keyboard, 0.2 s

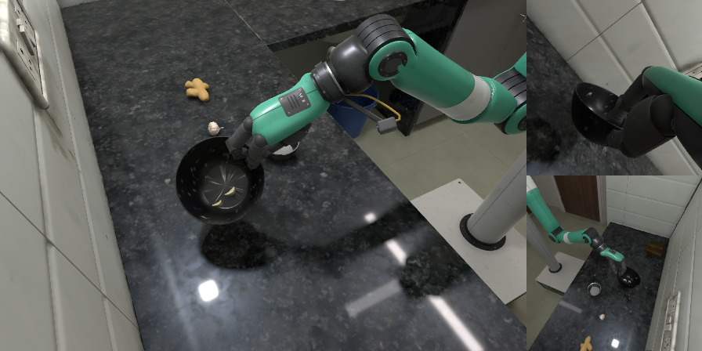R -26 461 421, -41 89 19, -82 -26 -51, 0, tips 18 48 153, 32 63 155, 7 71 155. Camera 615, -2 77 63, 100 2 0

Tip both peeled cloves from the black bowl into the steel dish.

> d19 r6 w39 i8 l1 thumb 1 0 0
